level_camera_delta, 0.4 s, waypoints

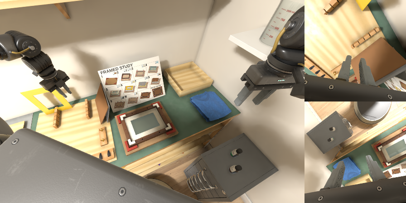R 296 307 243, 0 100 0, -100 0 -8, 50. L -473 525 466, 6 100 1, 49 -3 87, 20. Base. Head 20 52. Camera 769, 0 79 62, 100 0 0

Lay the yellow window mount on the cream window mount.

R500500500 L397474539497435502500 B500500500 E500500
